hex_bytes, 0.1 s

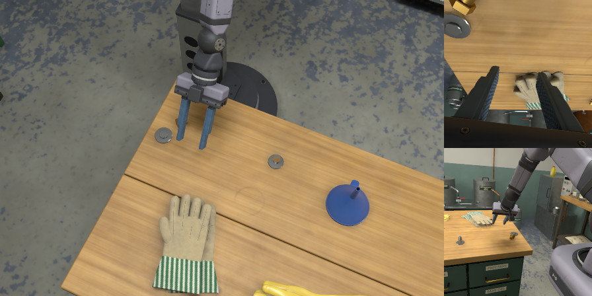R -77 1277 616, -20 77 -61, 90 -11 -43, 56. Camera 2248, 0 91 42, 100 0 0

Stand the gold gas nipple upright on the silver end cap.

8578197F88727988A290D
